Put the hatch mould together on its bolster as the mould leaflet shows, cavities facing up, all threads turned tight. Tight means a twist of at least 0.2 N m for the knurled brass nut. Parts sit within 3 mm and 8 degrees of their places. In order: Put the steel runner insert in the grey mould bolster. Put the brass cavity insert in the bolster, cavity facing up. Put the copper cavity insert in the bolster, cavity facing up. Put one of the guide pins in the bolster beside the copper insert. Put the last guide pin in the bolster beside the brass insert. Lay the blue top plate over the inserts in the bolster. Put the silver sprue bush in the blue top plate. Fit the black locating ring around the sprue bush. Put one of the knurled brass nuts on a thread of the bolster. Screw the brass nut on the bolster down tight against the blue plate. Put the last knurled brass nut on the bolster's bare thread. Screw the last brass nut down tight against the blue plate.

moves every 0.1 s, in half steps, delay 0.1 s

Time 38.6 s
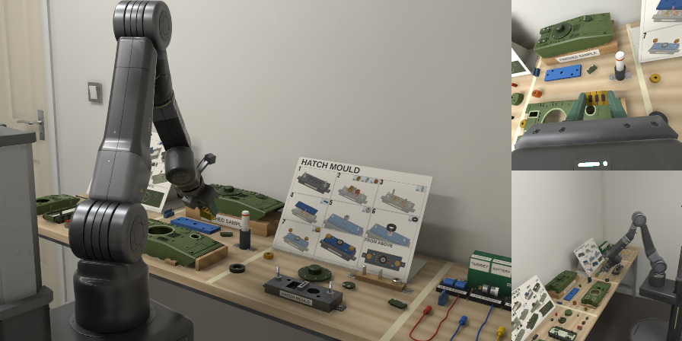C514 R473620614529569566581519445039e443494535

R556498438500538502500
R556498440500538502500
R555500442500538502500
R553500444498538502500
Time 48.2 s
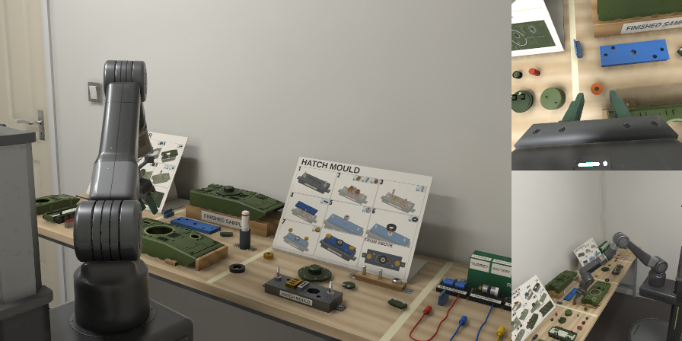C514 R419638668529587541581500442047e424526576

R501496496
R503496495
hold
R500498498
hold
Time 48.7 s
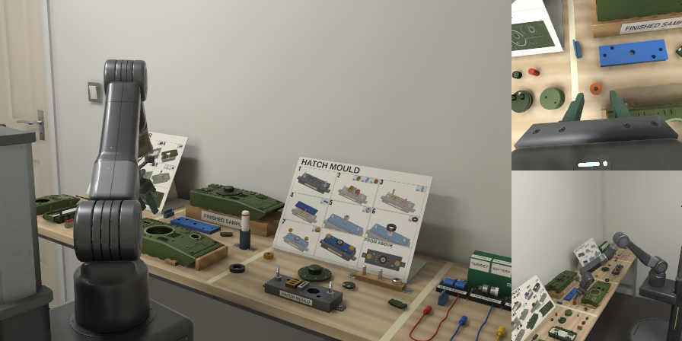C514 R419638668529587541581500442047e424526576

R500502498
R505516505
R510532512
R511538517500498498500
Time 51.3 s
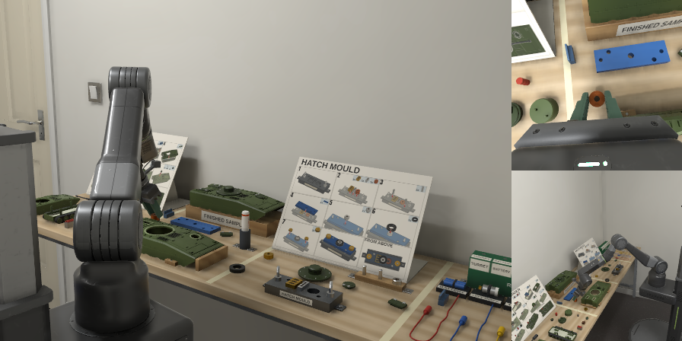C514 R425641669532586539577500437029e426529578

R569454425500526500500
R572464421498526500500
R572470419498526500500
R572476419500526500500
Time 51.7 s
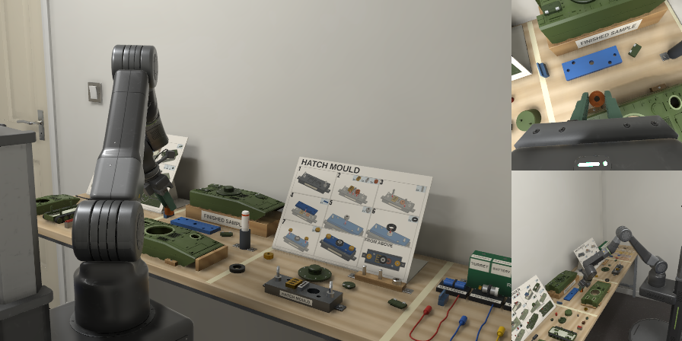C514 R440631654538587532564500423029e432516567

R573478417500526500500
R573480417500526498500
R573484417500526498500
R573486417500526500500
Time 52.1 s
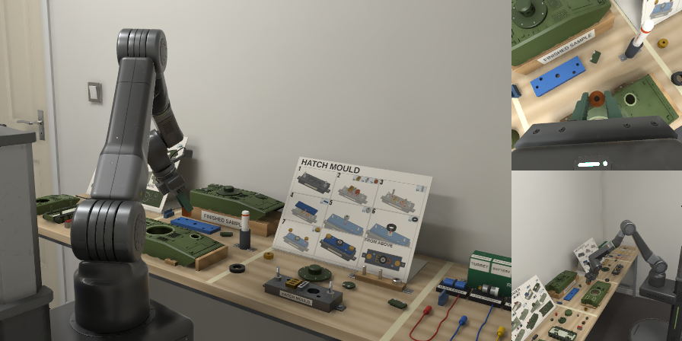C514 R456626636544586524547500412029e439507557

R575488416498526500500
R573490415498526500500
R573492417500524500500
R573492417500524500500
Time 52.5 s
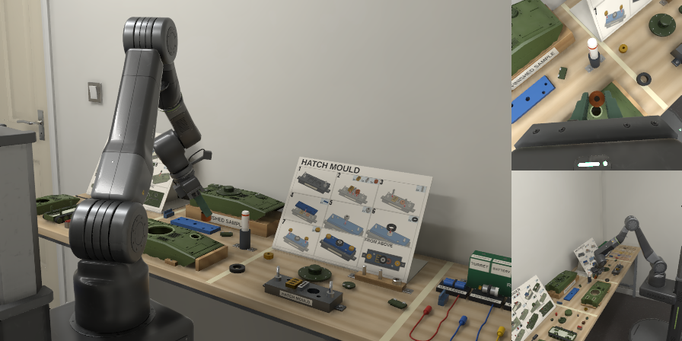C514 R473624618548587514529500404029e445502548

R573494415500526500500
R573496415500526498500
R571498415500526498500
R571498417498526500500
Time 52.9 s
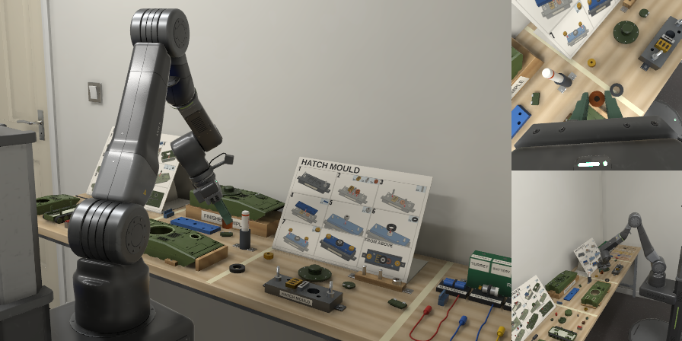C514 R489623600550587505510500401029e452498540

R573500417498524500500
R571504417500518500500
R570504419500510500500
R570506421
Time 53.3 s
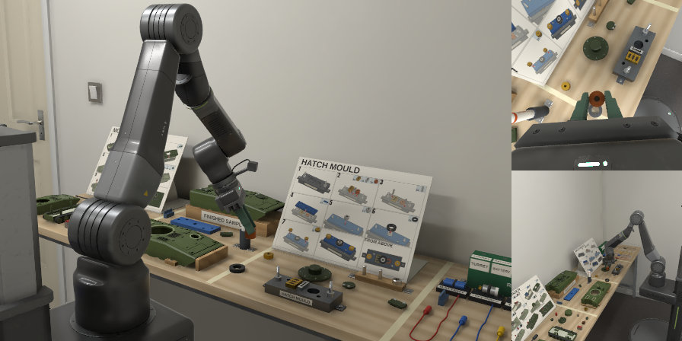C514 R506624581550587496493500400029e459496532

R570510421500502498500
R570512421
R569516423
R567522424
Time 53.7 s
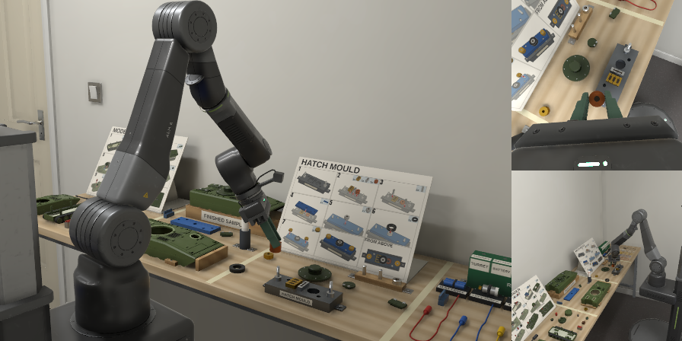C514 R522627564550587495491500400029e467495525

R562526427
R552532439
R540534455
R522532474
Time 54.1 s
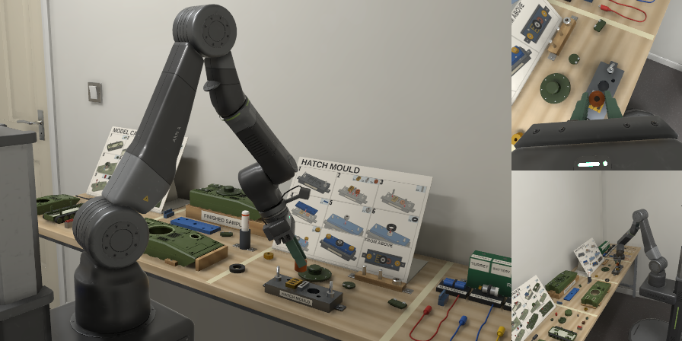C514 R536633549550587496491500400029e478498520

R509524488
R501512496
hold
hold
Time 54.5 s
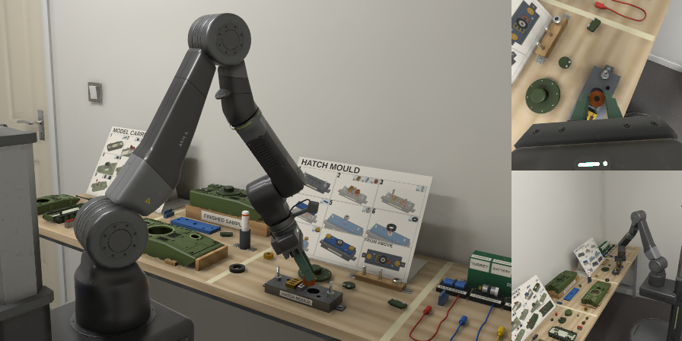C514 R539639545550587495490500400029e483501521

hold
hold
hold
R498498502
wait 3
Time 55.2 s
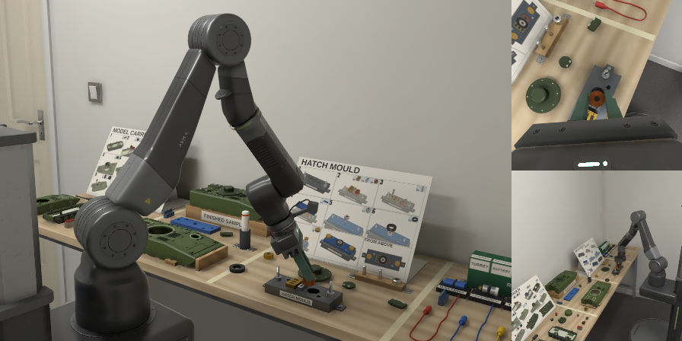C514 R539639545550587495490500400029e483502521

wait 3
R502500498
R507502497
R511506498
R513508499498500500500
R508510500
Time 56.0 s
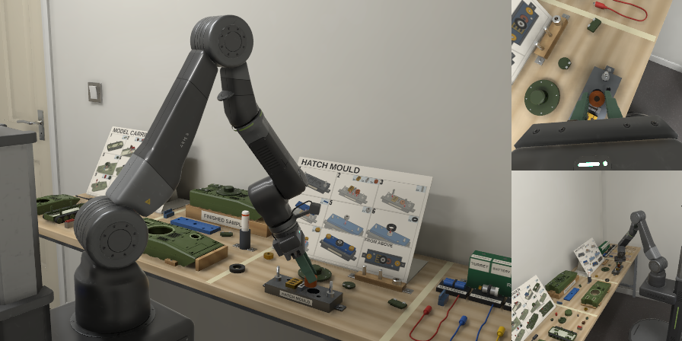C514 R541640545550587495490500400029e485502521

R502512498
R498512500
R498512500
R498512500
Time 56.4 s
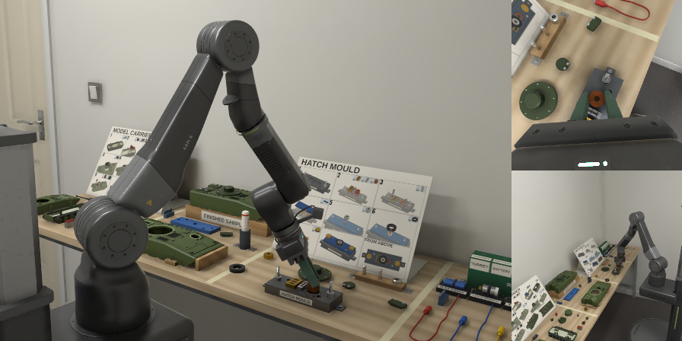C514 R542643545550587495490499400029e488505523

R496514499
R496512499
R498508500
hold
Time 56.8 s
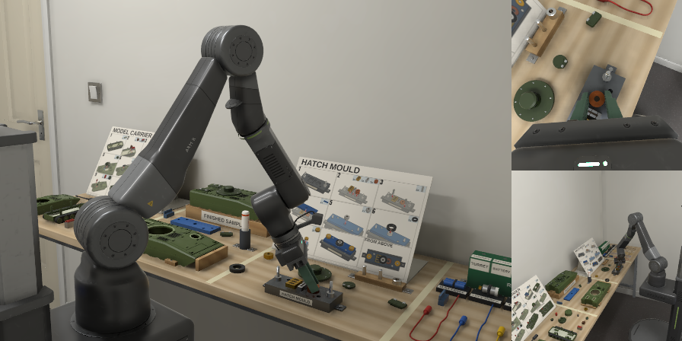C514 R542646545550586494491499400029e490507525

hold
R498500500500500500512
hold
hold
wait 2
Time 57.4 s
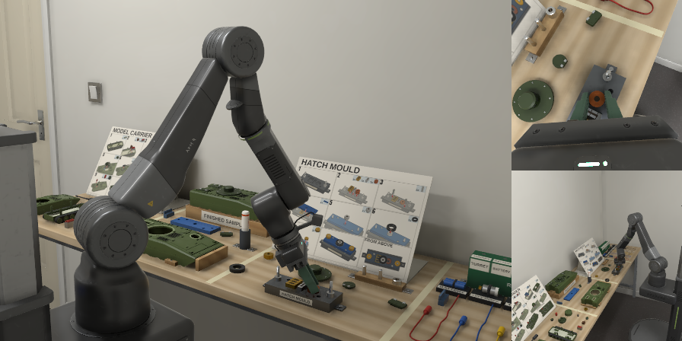C514 R542647545550586494490499400030e490507525

hold
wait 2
R498484500
R502468502
R519456518
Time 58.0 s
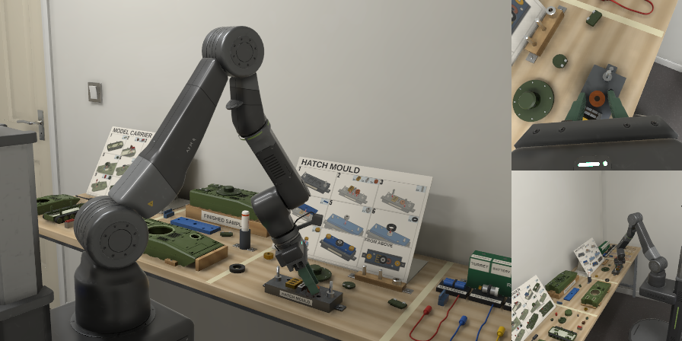C514 R542646545550586494490499400041e489506525

R537452538500500500487
R550458553
R559464561
R564472567
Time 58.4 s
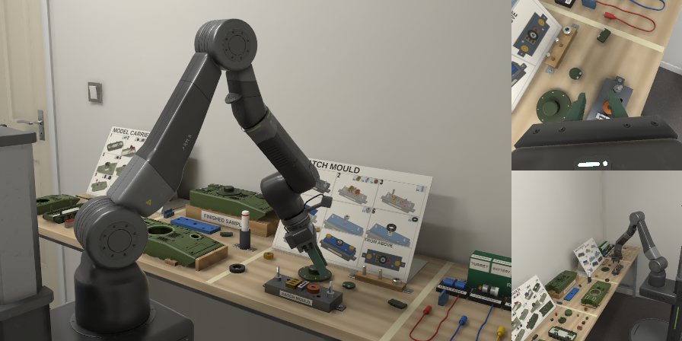C514 R550636553550587494490499400041e487504523

R564478567
R562486564
R559492559
R548500551502500498500
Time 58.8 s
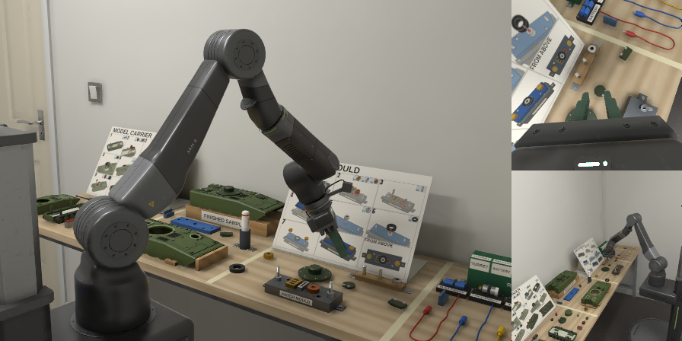C514 R564632567550587494490499400028e492509528

R536508540
R523514525
R510516510
R502508502
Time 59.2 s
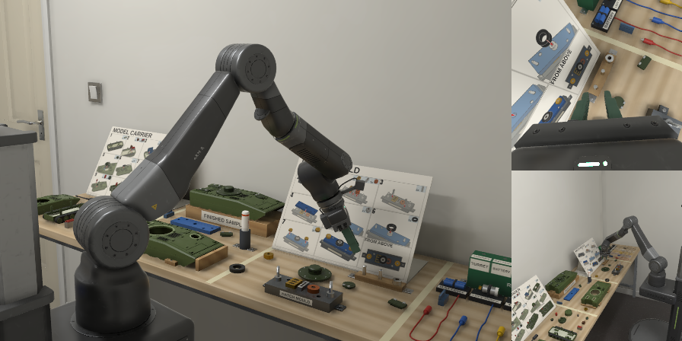C514 R573633577550587495490500400028e497516533

hold
hold
hold
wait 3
R507510497
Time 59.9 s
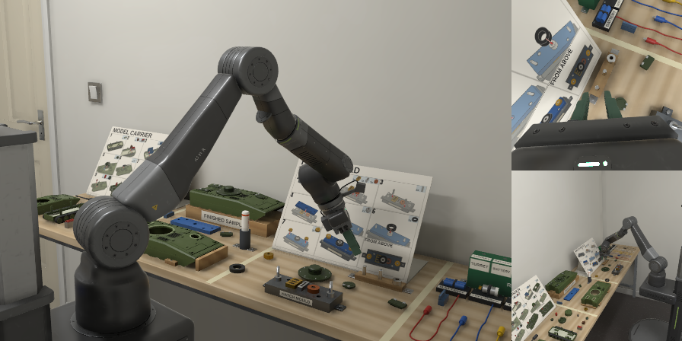C514 R573635577550586495490500400028e498517533

R515522497
R519530496
R517532495500498500500
R515528497
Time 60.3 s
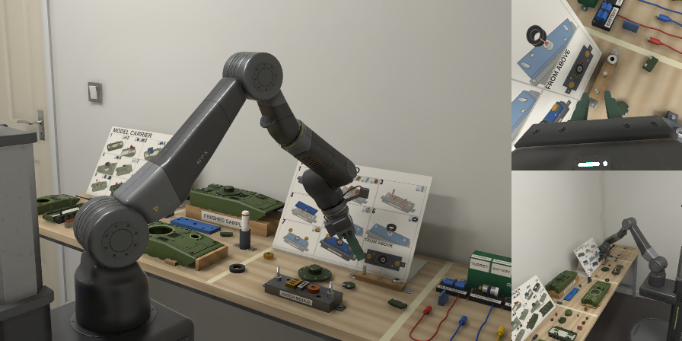C514 R576639577550587495490500400028e501520534

R511522498
R506516499
R504512499
hold
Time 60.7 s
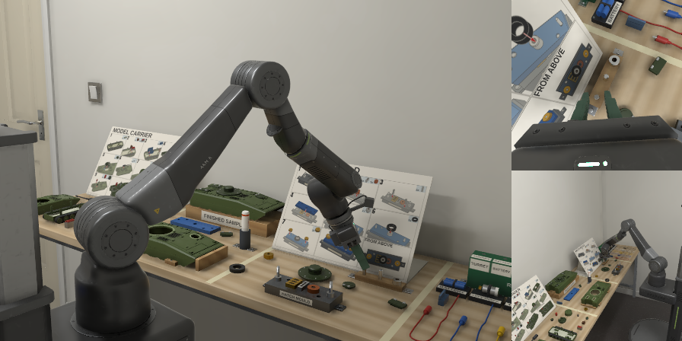C514 R579645576550587495491500400028e505524535

hold
R500498500
hold
R498498500500500500472
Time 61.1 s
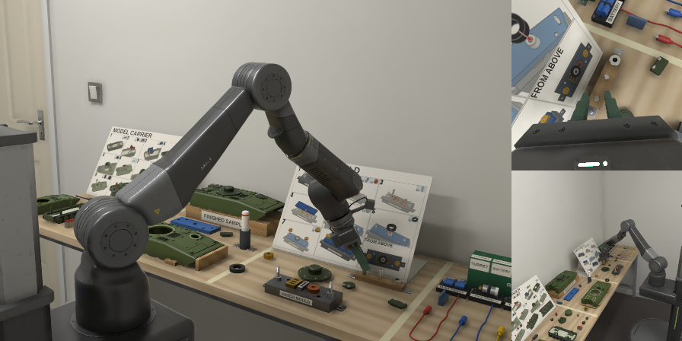C514 R580646576550586495491500400028e505525535

hold
hold
hold
hold
hold
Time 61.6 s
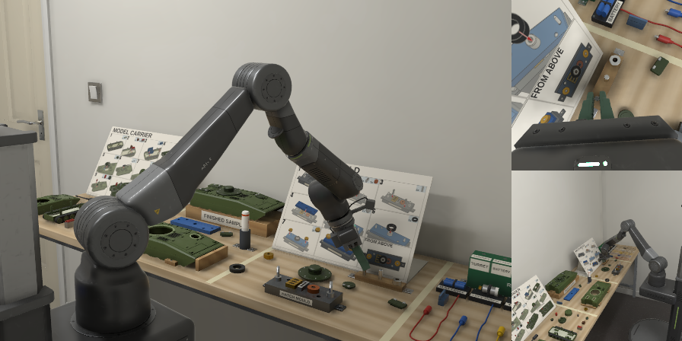C514 R580646576550587495491500400009e505525535

hold
hold
R498486500
R498474498
R495464495500502500500
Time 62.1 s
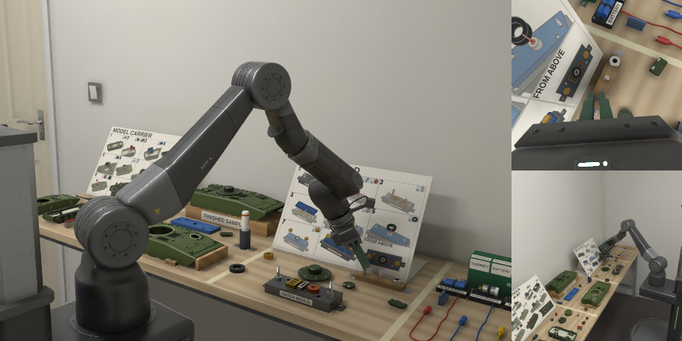C514 R580644576550587495491500400009e505524535

R488460489500506500500
R467458471500510500500
R443458451500514500500
R428464436500516500500
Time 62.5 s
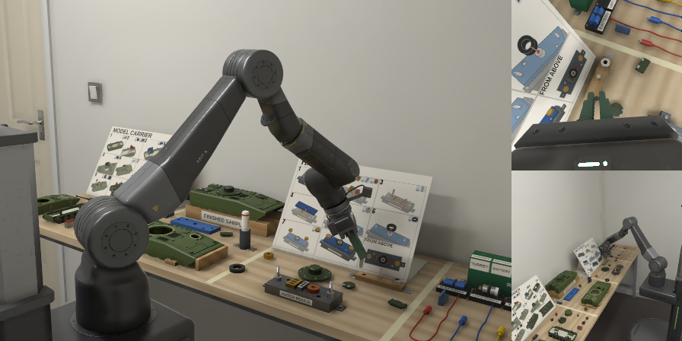C514 R575635572550587493486500401009e500518532

R421474430500518500500
R419486428500520500500
R419492428498518502500
R419500428498518502500
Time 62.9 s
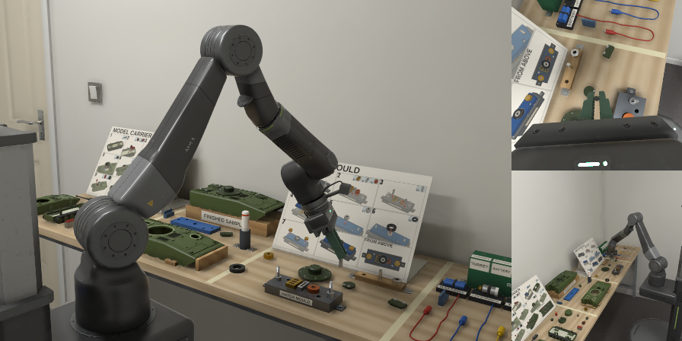C514 R558631556548586486472501404009e489506525

R423506431500518500500
R433516441500516500500
R448522454500514502500
R467524471500510502500
